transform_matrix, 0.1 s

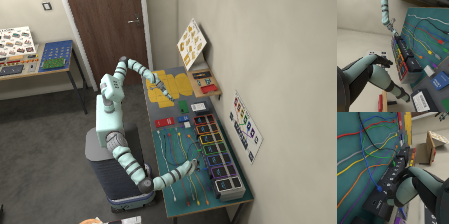R 560 -335 109, 56 -13 -82, 16 99 -5, 12, tips 15 22 90, 15 57 91, 5 37 62. L 470 218 276, 59 -4 -81, -18 97 -17, 81, tips 13 10 103, 18 -89 104, 3 -90 105. Base. Camera 242 -1133 1635, 10 66 -75, 98 -19 -3
right matrix: -0.815 0.159 0.557 0.560 0.103 0.986 -0.131 -0.335 -0.570 -0.049 -0.820 0.109; gripper: 0.012; thumb: 0.015 0.022 0.090; index: 0.015 0.057 0.091; middle: 0.005 0.037 0.062
left matrix: -0.787 -0.180 0.590 0.470 -0.248 0.968 -0.036 0.218 -0.565 -0.175 -0.807 0.276; gripper: 0.081; thumb: 0.013 0.010 0.103; index: 0.018 -0.089 0.104; middle: 0.003 -0.090 0.105
base: 0.000 0.000 0.000

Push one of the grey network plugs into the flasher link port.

right matrix: -0.788 0.303 0.535 0.549 0.227 0.952 -0.206 -0.353 -0.572 -0.041 -0.819 0.112; thumb: 0.015 0.022 0.091
left matrix: -0.787 -0.180 0.590 0.470 -0.248 0.968 -0.035 0.218 -0.565 -0.174 -0.807 0.276
